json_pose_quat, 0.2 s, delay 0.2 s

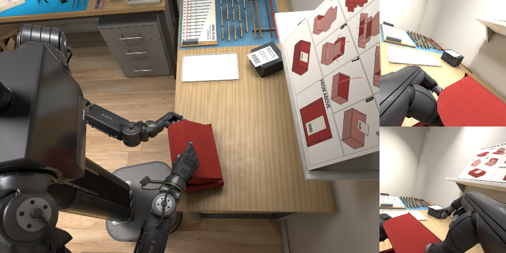R 364 -27 994, 8 72 -69, 74 42 53, 31, tips 13 9 105, 13 70 105, 6 36 62, -8 34 56, -18 33 50. L 376 103 910, 83 -36 -42, -39 -92 0, 5, tips 12 -26 104, 14 -50 106, 5 -38 53, -9 -36 47, -18 -35 43. Base. Camera 409 -300 1723, -2 44 -90, 98 -16 -10
{"right": {"position": [0.364, -0.027, 0.994], "rotation": [0.124, -0.389, -0.833, -0.374], "gripper": 0.031, "thumb": [0.013, 0.009, 0.105], "index": [0.013, 0.070, 0.105], "middle": [0.006, 0.036, 0.062], "ring": [-0.008, 0.034, 0.056], "little": [-0.018, 0.033, 0.050]}, "left": {"position": [0.376, 0.103, 0.910], "rotation": [0.108, 0.826, -0.169, 0.526], "gripper": 0.005, "thumb": [0.012, -0.026, 0.104], "index": [0.014, -0.050, 0.106], "middle": [0.005, -0.038, 0.053], "ring": [-0.009, -0.036, 0.047], "little": [-0.018, -0.035, 0.043]}, "base": [0.000, 0.000, 0.000]}

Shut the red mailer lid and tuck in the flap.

{"right": {"position": [0.363, -0.027, 0.994], "rotation": [0.124, -0.389, -0.832, -0.375], "gripper": 0.033, "thumb": [0.011, 0.007, 0.104], "little": [-0.017, 0.033, 0.049]}, "left": {"position": [0.330, 0.125, 0.918], "rotation": [0.106, 0.811, -0.246, 0.520], "gripper": 0.046, "thumb": [0.012, 0.003, 0.105], "index": [0.013, -0.079, 0.105], "middle": [0.005, -0.037, 0.062], "ring": [-0.008, -0.032, 0.054], "little": [-0.018, -0.033, 0.049]}}
